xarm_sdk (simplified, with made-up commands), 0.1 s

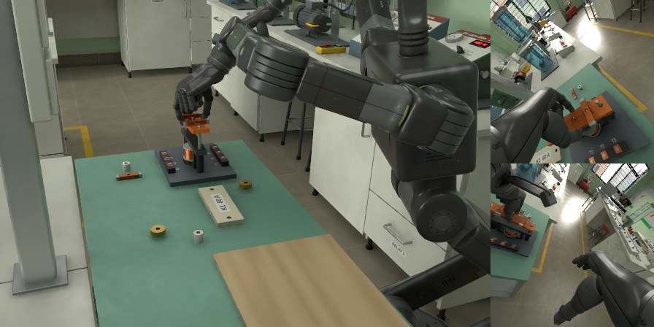R 414 -287 219, 0 0 -100, 100 0 0, 96, tips 15 -12 123, 21 106 124, 4 106 125, -13 107 122, -28 104 102. L 551 -36 124, 1 1 -100, -94 -34 -1, 21, tips 15 -23 124, 16 -72 125, 7 -45 63, -10 -43 56, -22 -42 51. Base. Camera 436 1139 556, -1 -91 -42, -100 0 2
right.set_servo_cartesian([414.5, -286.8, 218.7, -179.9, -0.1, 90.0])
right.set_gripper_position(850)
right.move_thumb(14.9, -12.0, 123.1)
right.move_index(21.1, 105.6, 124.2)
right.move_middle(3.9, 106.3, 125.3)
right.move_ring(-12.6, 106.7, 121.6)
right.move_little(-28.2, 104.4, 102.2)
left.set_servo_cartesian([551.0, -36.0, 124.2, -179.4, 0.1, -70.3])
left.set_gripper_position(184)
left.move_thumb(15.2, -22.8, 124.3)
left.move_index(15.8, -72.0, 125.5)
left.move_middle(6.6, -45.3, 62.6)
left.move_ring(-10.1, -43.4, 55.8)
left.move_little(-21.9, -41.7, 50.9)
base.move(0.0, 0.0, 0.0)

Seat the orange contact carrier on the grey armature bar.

right.set_servo_cartesian([414.5, -286.8, 218.7, -179.8, 0.0, 90.0])
left.set_servo_cartesian([551.4, -36.0, 99.2, -179.4, 0.1, -70.3])
left.set_gripper_position(51)
left.move_thumb(15.9, -41.7, 120.1)
left.move_index(17.1, -53.8, 121.2)
left.move_middle(6.6, -44.5, 63.0)
left.move_ring(-10.3, -43.7, 55.6)
left.move_little(-21.2, -40.9, 51.5)
base.move(-0.1, 0.0, 0.0)
